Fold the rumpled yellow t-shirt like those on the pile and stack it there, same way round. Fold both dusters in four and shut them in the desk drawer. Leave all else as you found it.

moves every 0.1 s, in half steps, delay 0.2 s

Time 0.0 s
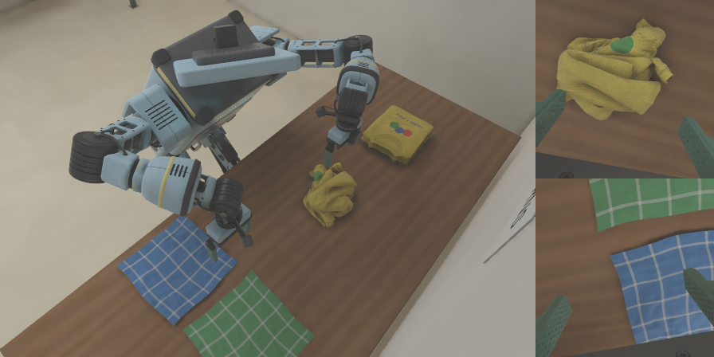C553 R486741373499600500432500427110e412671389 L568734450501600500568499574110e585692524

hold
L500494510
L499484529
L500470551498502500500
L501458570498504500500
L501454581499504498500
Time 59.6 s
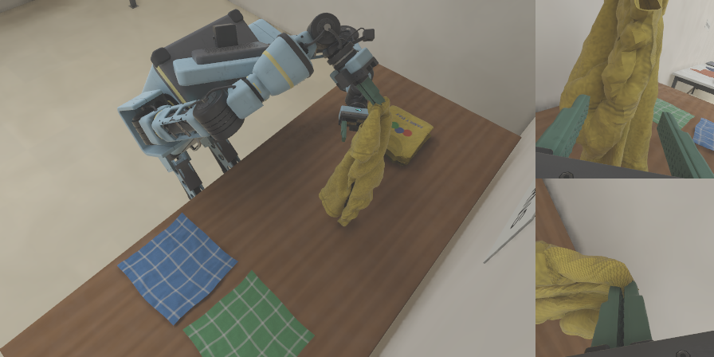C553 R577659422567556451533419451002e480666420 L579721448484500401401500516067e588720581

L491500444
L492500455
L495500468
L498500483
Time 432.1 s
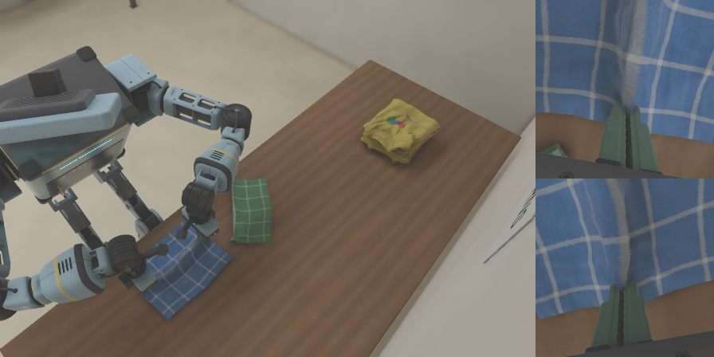C553 R425774357504600504572500431002e351728330 L462773395496600496428500569002e486721471

R500456500 L500456498
R502456500 L500456498
R502456500 L500456500
R502458500 L500458500
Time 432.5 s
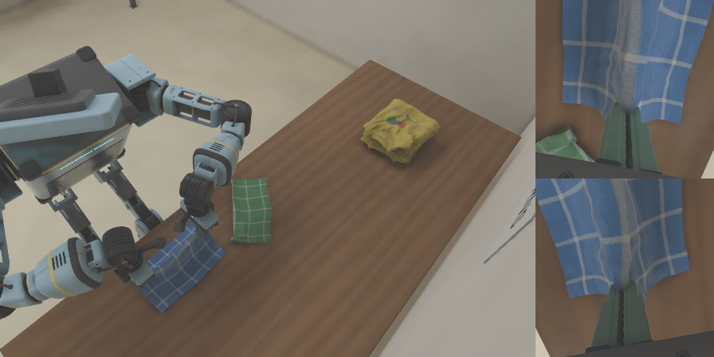C553 R426764357504600504572500431002e352724330 L462763395496600496428500569002e486717470

R507460498498498500500 L502460500500498500500
R514462493498494500500e510470502 L504462501500494500500
R521466491497488497500e513472505 L505466503499488498500
R525468490497484495500 L505470503497484495500
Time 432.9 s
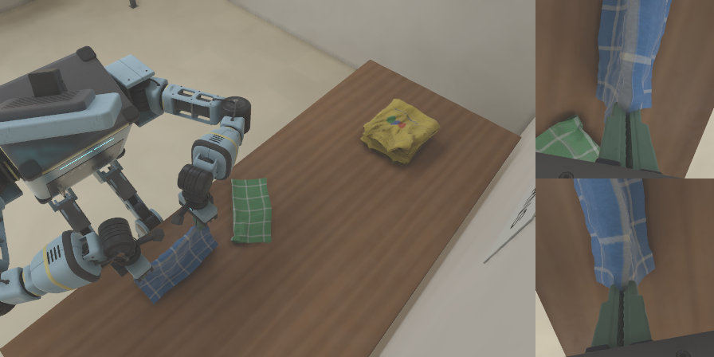C553 R427754356504600503574499432002e355718331 L462753395496600496426500567002e486713470

R530472487495484495500 L507472504495482495500
R532476485495484495500 L507476504495482495500
R536480486496482493500 L509480504498482493500
R537486484496482493500 L510486502498480493500
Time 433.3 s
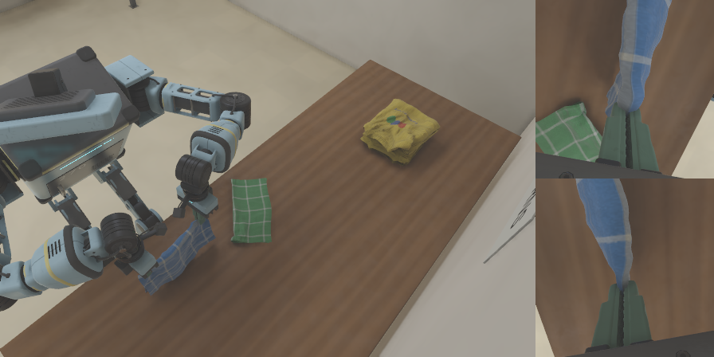C553 R433748354507600501580495441002e359714333 L463747396500600493419504559002e486709472

R539492485496480493500 L508492502498480493500
R540496487496480493500 L508498502498480493500
R542500488496480493500 L508500502496480493500
R543500486496480493500 L508500502496478493500
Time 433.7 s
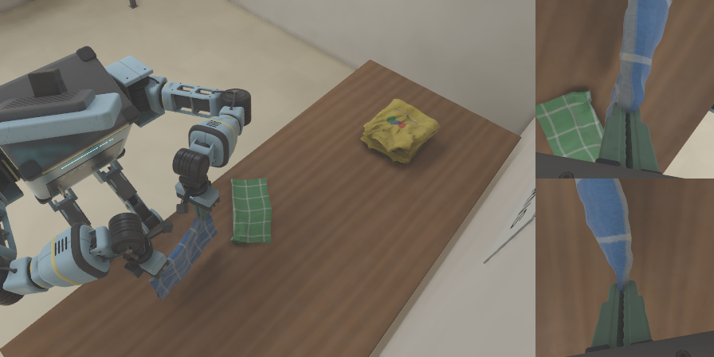C553 R442745350512599500589489455002e363713336 L466744397507599491411510544002e486707472

R542502488498480493500 L510502502498478493500e500490502
R542504488498480493500 L508504502498480493500
R542508490498482491500 L508506500498482493500
R541510493498482491500 L510510500498482491500
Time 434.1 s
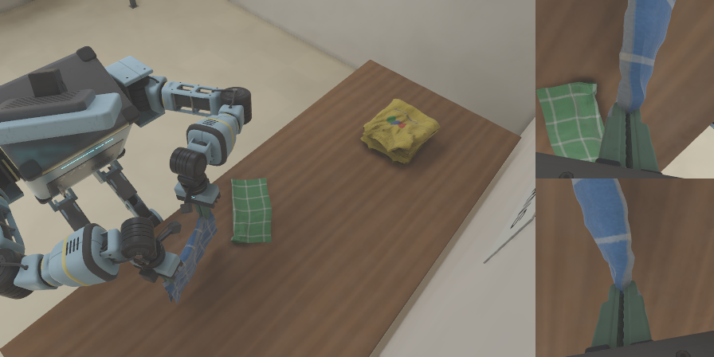C553 R450746348516599500593484467002e368712339 L467745397513599491406515531002e486706473

R543514494498482491500 L510514500500482492500
R543514494498482491500 L510516500500482492500
R543514494498484491500 L510516500499480494500
R541514493498484493500 L510514500498482493500
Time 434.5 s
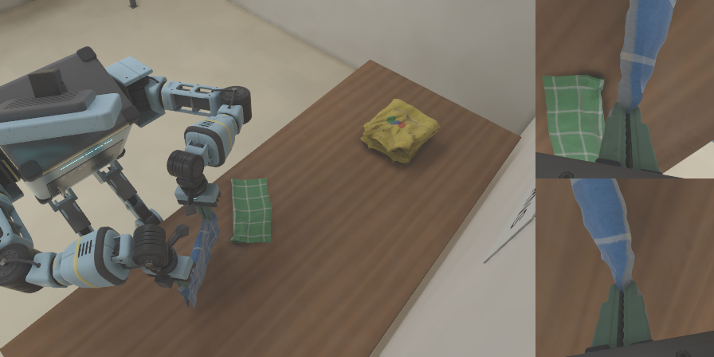C553 R460748346522597502596478481002e373714343 L469747397520598492404521517002e486706472

R534512496498486493500 L508512500498486493500
R523510497499490496500 L506510499499490496500
R513506497 L502504500500494498500
hold
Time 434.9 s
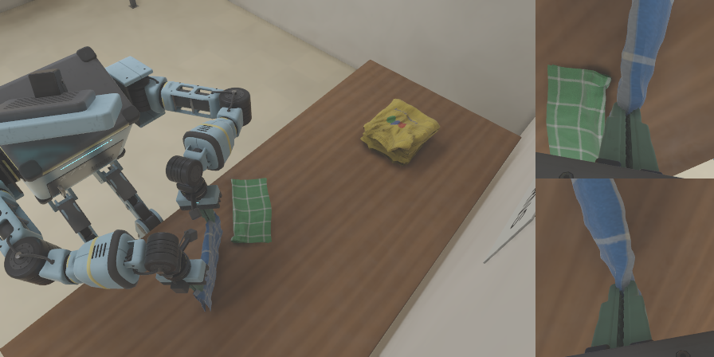C553 R468751345527596503596473493002e378714347 L471750397526596494404526505002e486707471

R500498500499500498500
L500500500
hold
hold
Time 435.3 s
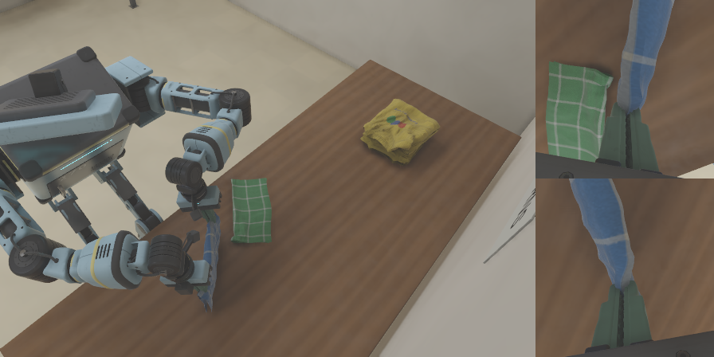C553 R469751345528596503596472493002e378714347 L472750397527596494404527504002e486707471

hold
hold
R494506501 L494506501
R487512503 L487512501
R479518501e479508478 L479518501
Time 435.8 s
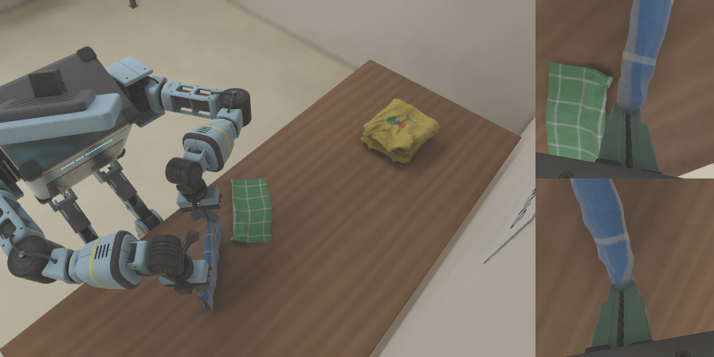C553 R469751345528596503596472493002e378715347 L471750397527596494404527504002e486707471

R473522500 L473522502
R469524501 L469524501
R468526503501498502500 L469526501
R471524501 L470524503
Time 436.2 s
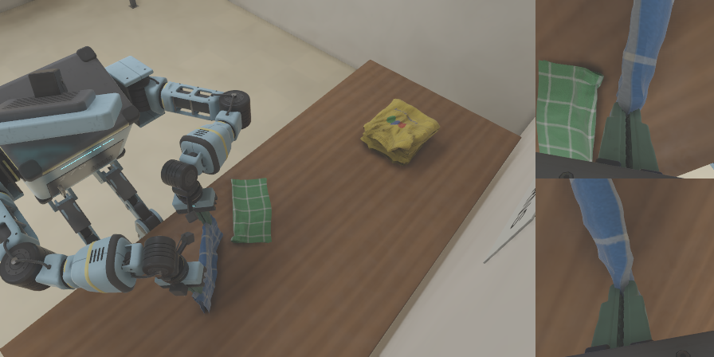C553 R464756345528596503596472493002e372718342 L467755398527596494404527504002e486709469

R471524501500500500500 L470524503
R469526501 L470524503
R471524501 L469524501
R471524501500500498500 L469524501500500498500
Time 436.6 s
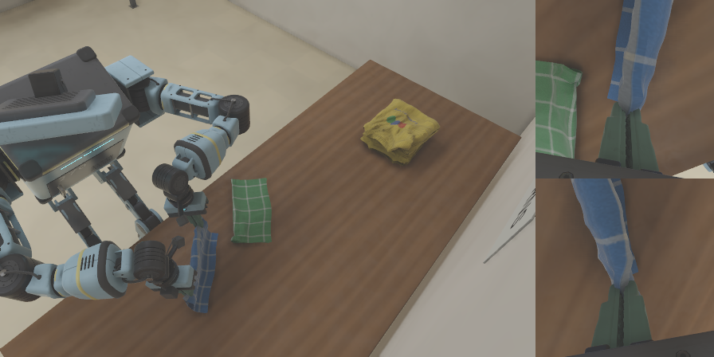C553 R457761346528596503596473493002e365722337 L460760398527596494404527504002e485712467

R471524501 L470524503
R471524501500500498500 L470524503500500498500
R471524501501500496500 L471524501501500496500
R471524501 L471524501
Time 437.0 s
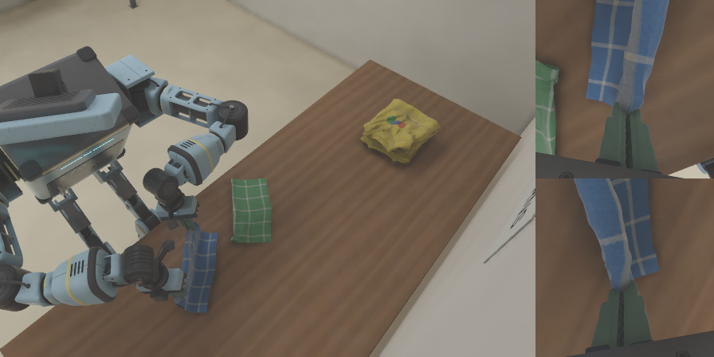C553 R451766346529596503596471493002e358726334 L453766398528596494404528504002e483715463

R471524501499500498500 L471522501499500498500
R471524501499500498500 L470524503499500498500e490506481
R470524503501500496500 L468524503499500496500
R471522501 L469522501
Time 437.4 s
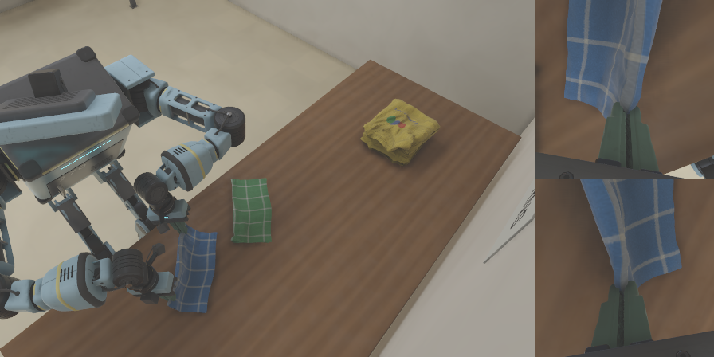C553 R444772346531595503595469493002e351730331 L447771399530595494405530504002e481717459

R469522501500500498500 L471522501500498498500
R469522501499500498500e464506489 L470522503500498498500
R469522501499498496500 L468522503501500496500
R469520501499498496500 L467520502499500496500
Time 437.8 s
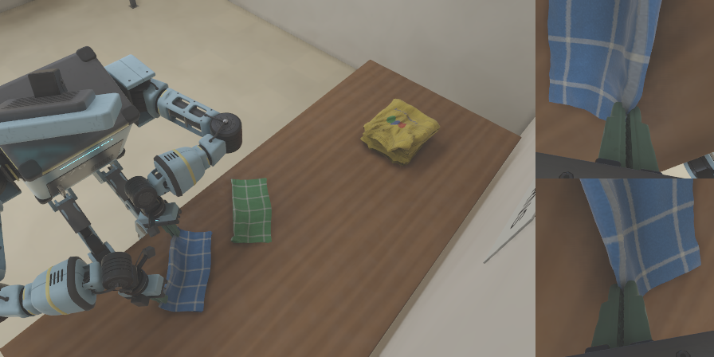C553 R437777347533594503594467493002e343733328 L440776399532594494405533503002e479720454

R469518501501500496500 L469516501499500496500e480492471
R475514502501502496500 L475512502501500496500e482484473
R481510502 L481508502501500496500e488484481
R492504500499500498500
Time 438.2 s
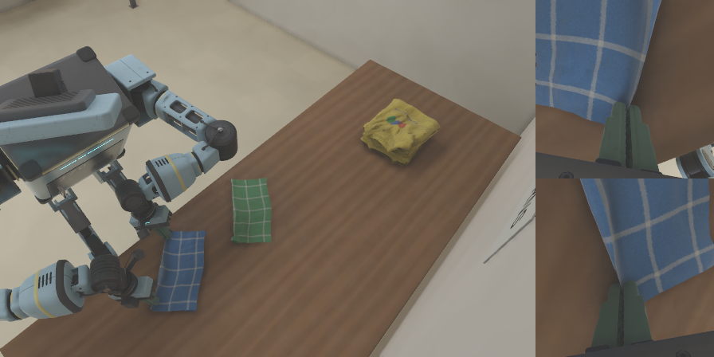C553 R431781347536593503593464493002e335735327 L433780399536593493407536503002e475719448

L498502500
R500500500
hold
R500500500500500500510 L500500500500500500510
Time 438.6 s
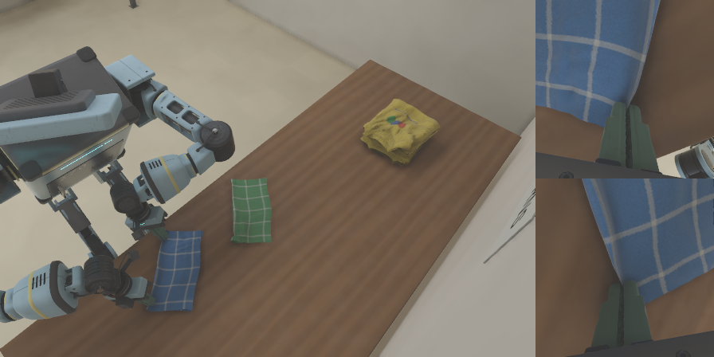C553 R429782347538593503592463493002e334736327 L431781399537593494407537503002e474718446

R500500500500500500508 L500498500500500500508
R500498500
hold
R500500500500500500512 L500500500500500500512
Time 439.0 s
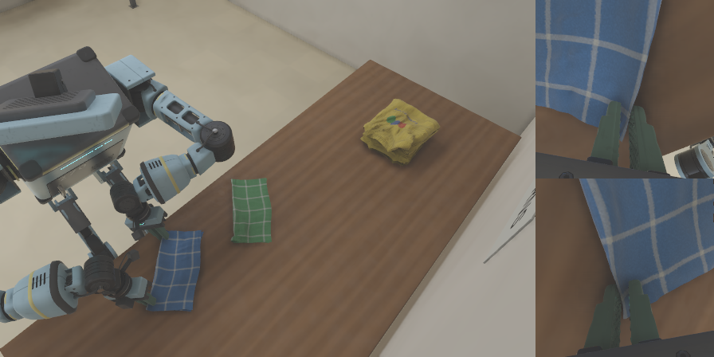C553 R429782347538593503592463493010e334736327 L431781399537593494407537503010e474718446

R498498500 L498498501
R494496501500500500509 L494496501500500500510
R487496501 L485496501
R481498502 L481496502
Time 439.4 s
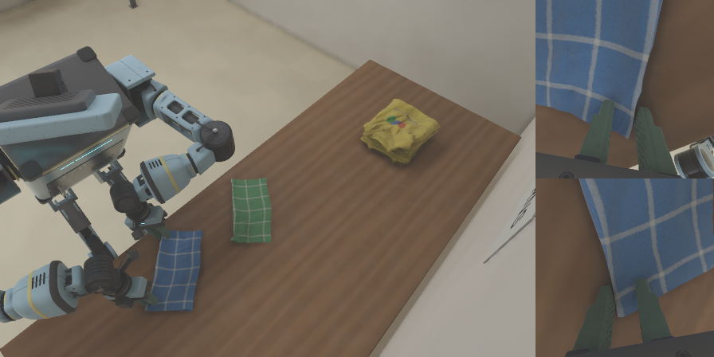C553 R428781347538593502592463493026e333736326 L430780400537593494407537503026e474718446

R477494501 L477494503
R473488500 L475490502e486482482
R473480502 L473480502e486470482
R473472502500500500505 L477470501500500500503e489462487
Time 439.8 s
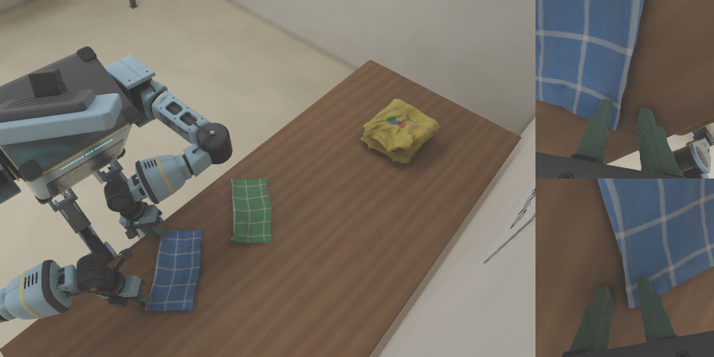C553 R423780347538593503592463493026e328735326 L426779400537593494407537503026e471717443

R481474504502506500500 L496470501500506502500e500470502
R489478503502512499508 L516472500501514504500e517474523
R488476505503518497500 L535466500500522508500
R485466504503526497505 L545456501500530508500
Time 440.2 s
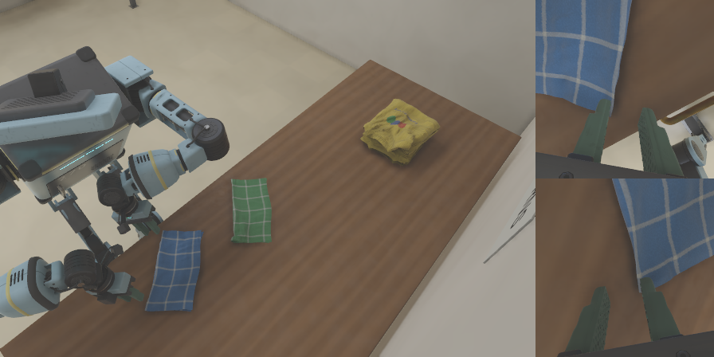C553 R419774348538592502592462488036e325733325 L425773400535593492407536508029e471710443

R482466506503528497500 L549454502502532509500
R484466506503528497505 L549452500502532511503
R485466504503528497500 L548454499502532511500
R483464504503528495506 L549454502500532508500
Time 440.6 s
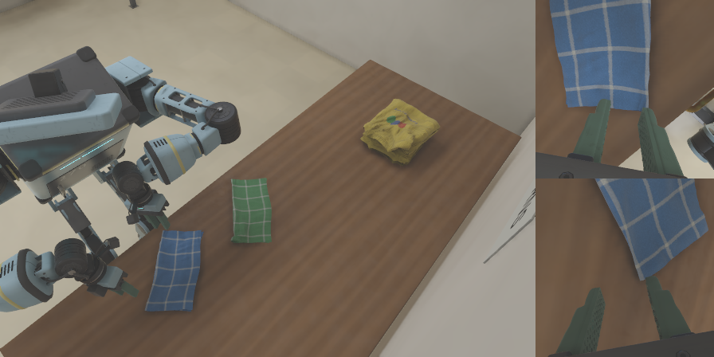C553 R415766349541591494585460467046e322730324 L436761400524596485410527533032e480705458

R482466506505528495500 L549452502500532508500
R482466506505528497505 L547452501502532509500
R482466506503528497500 L549452502502532509500
R482468506503526497500e499478498 L547454503502530509503
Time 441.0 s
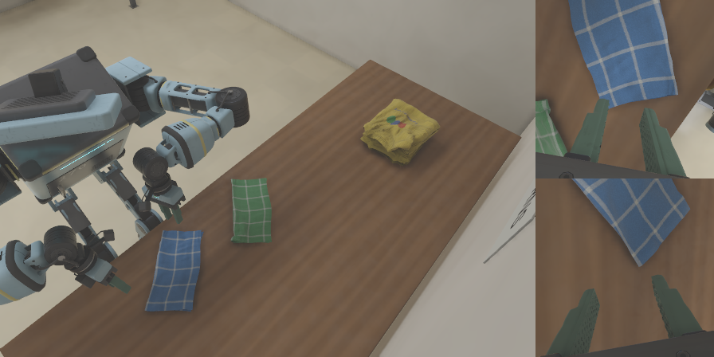C553 R412759350542590489576458450057e321728324 L446752401514597482417522552032e485703471

R486472505503522497500 L536462503500524508500
R491480504502516499500 L527474500501518506500
R496492501 L515488499501510502500
R498498500500502500503
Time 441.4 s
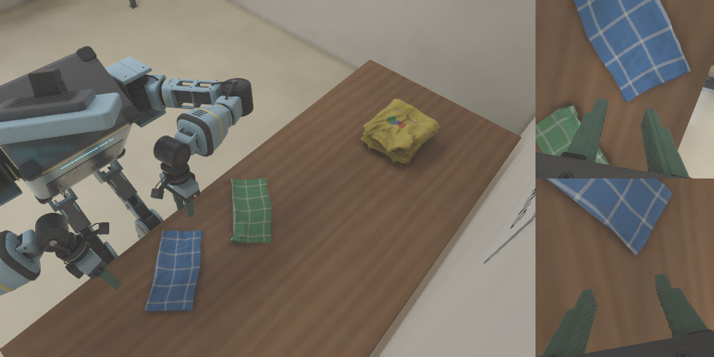C553 R408753351542589483565458437057e321724323 L454744401505598481427516567035e487702479

L500500500
hold
hold
hold
B497500500
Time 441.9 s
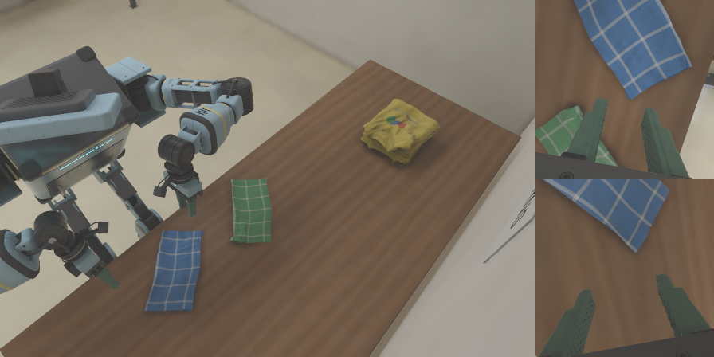C553 R408753351542589483565458437060e321724323 L454743401504598481428516568035e487702479

B488502501
B476503502
B463505502
B453506502
B445507503
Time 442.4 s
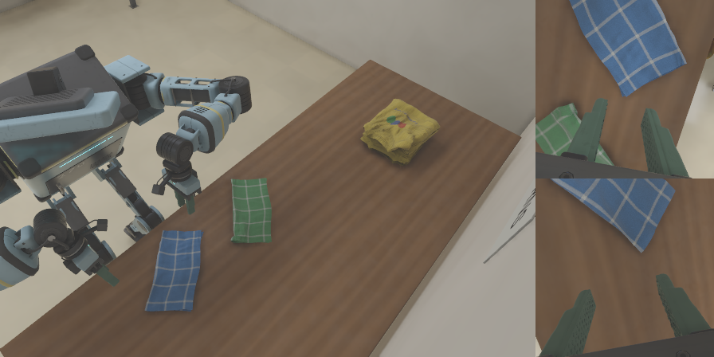C553 R405753357542589483565458437060e316724331 L451744407504598481428516567035e481702487

B440507503
B439508503
B439508503
B443507503
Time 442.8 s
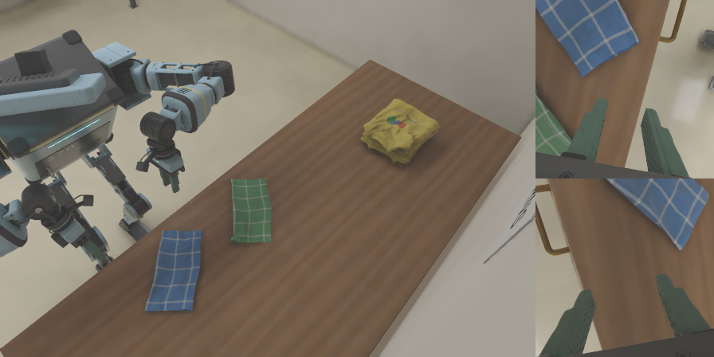C553 R389753377542589483566458438060e301724351 L435743427505598481427516567035e465702508

B449506503
B457506503
B468504502
B480503501
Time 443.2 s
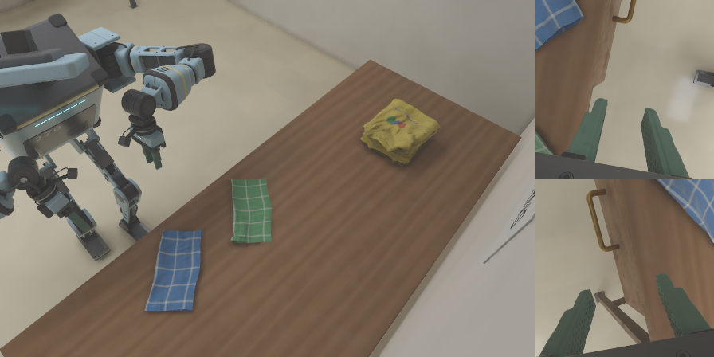C553 R375753397542589484566457438060e287724368 L420743448505598481427516566035e450702528

hold
hold
hold
hold
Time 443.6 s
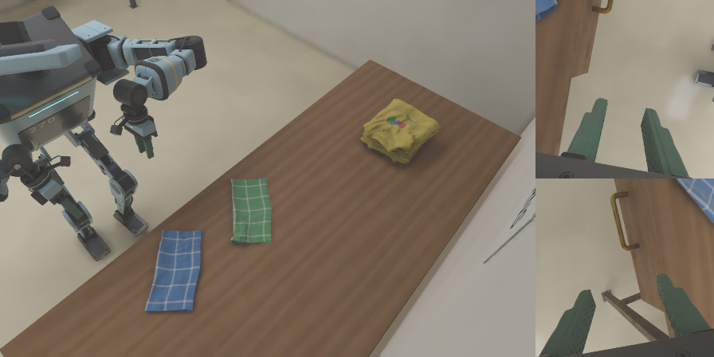C553 R370753403542589484566457438060e284724372 L415743454505598481427517566035e447702532

hold
hold
hold
hold
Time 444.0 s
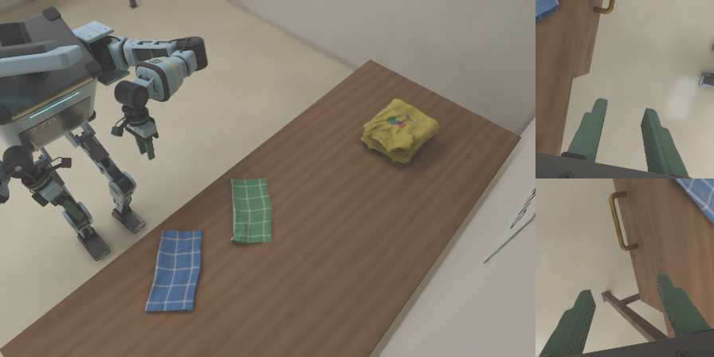C553 R371753402542589484566458438060e284724372 L416743453505598481426516566035e447702532

R505516503498498493497
R511534507495496488491
R517556506490496481500
R520570509488494474494
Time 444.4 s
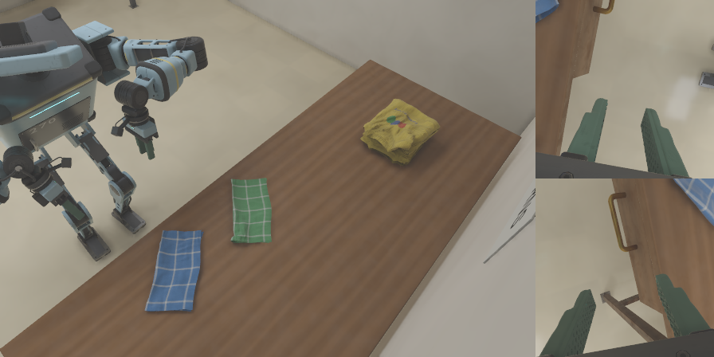C553 R372755403545588483566455440052e283727373 L416743453505598481426516566035e447702532

R522576512488494472500
R524574512488494472494
R526572512488492472500
R527570509488492472496
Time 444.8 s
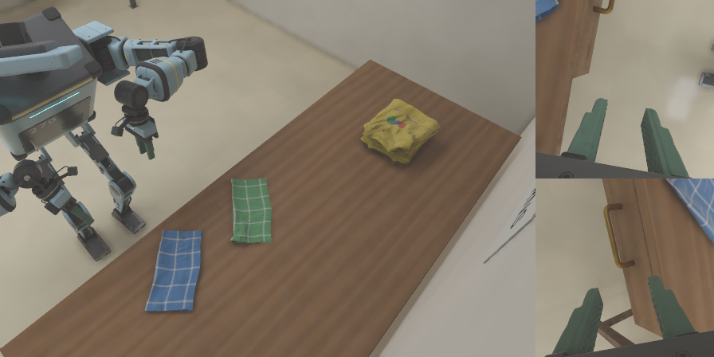C553 R376770405561576478558438447040e278739375 L416743453505598481426516566035e447702532

R532570504489494477500e489552520
R537568499490494481500e504546519
R545566494492496484500e512544519
R548562489493496488497
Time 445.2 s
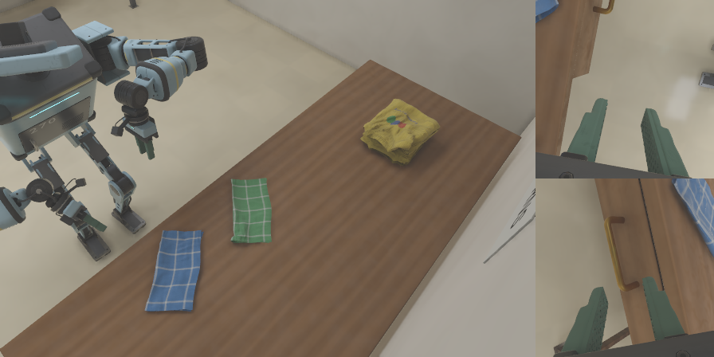C553 R383786407575562476548424455035e276751380 L416743453505598481426516566035e447702532

R542550490494496492500
R531534489497498495500
R516518494499500496500
R505504497
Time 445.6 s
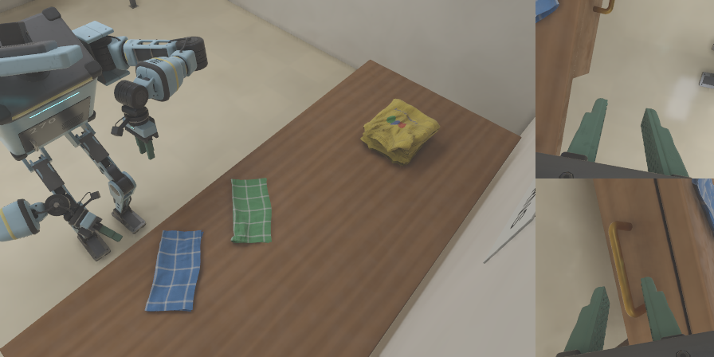C553 R392798405580554476543419461032e281758383 L416743453505598481426516566035e447702532

hold
hold
hold
hold
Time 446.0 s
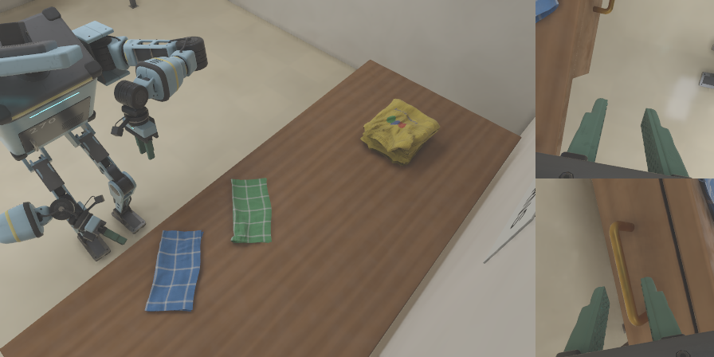C553 R393800404581553476542418461032e281759384 L416743453505598481426516566035e447702532

hold
R500500498
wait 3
R504502499
R511506497
R517512496
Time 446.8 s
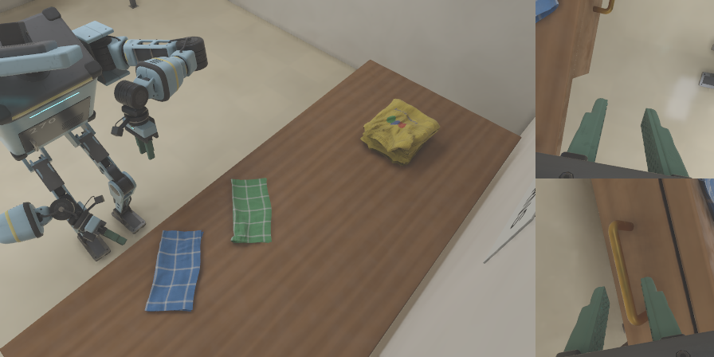C553 R394800404581553476542418461032e281759384 L416743453505598481426516566035e447702532

R522514495
R522516495
R522516493500500500497
R522516493
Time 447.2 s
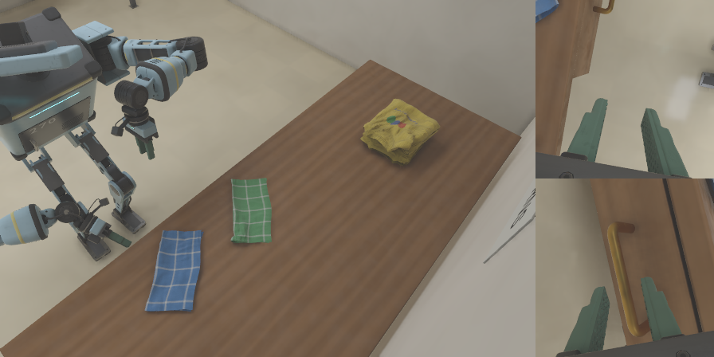C553 R398803403581553476542418461032e284760385 L416743453505598481426516566035e447702532

R522514493
R517512496
R511508497
R506504499
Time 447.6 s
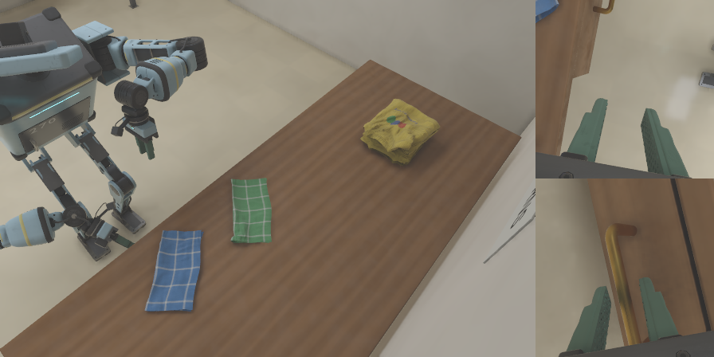C553 R403806401581553476542418461029e288762386 L416743453505598481426516566035e447702532

R502502500
hold
R498500500500500500471
hold
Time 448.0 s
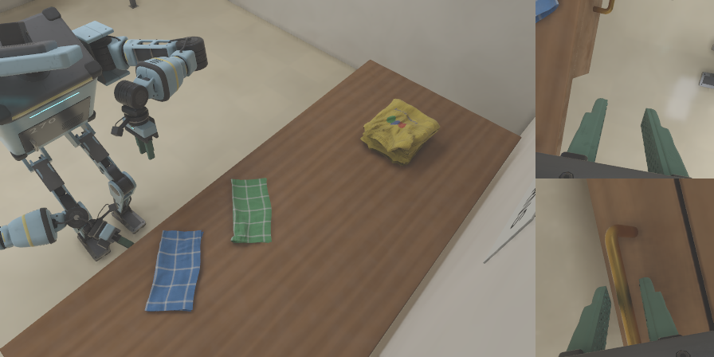C553 R404807401581553476542418461029e289762386 L416743453505598481426516566035e447702532

R500500500
hold
hold
hold
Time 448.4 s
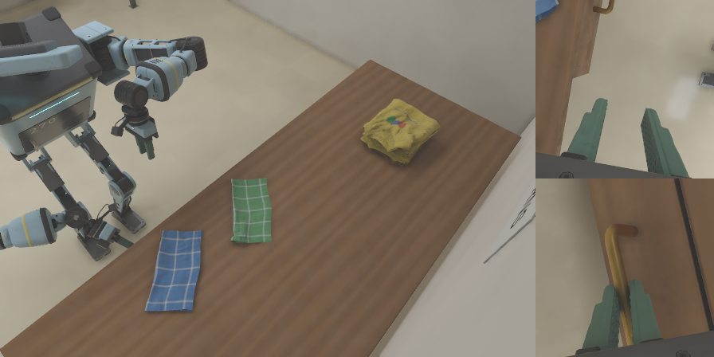C553 R403806401581553476542418462012e289762386 L416743453505598481426516566035e447702532

hold
R497500503
R494500507
R491500510
R488500514
R484502517
R481502518
